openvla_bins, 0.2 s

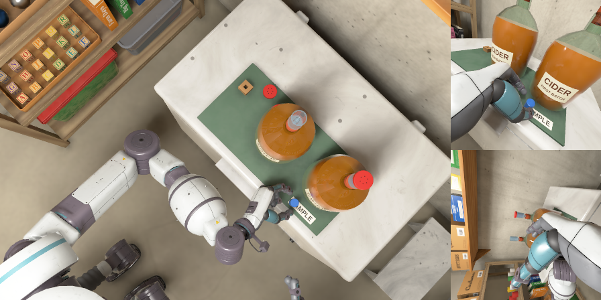R 99 337 976, -33 -94 -7, 83 -33 45, 119, tips 21 -14 152, 30 130 154, 6 130 155. L 193 161 1338, 76 6 65, 1 99 -10, 24, tips 21 -27 153, 22 -89 155, 9 -55 93. Base. Camera 1403, 0 -11 -99

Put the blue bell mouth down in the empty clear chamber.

128 128 128 128 128 128 255 128 128 128 128 128 128 128 128 128 137 128 135 128 128 128 39 128 123 128 128 133 128 128 128 128 128 128 128
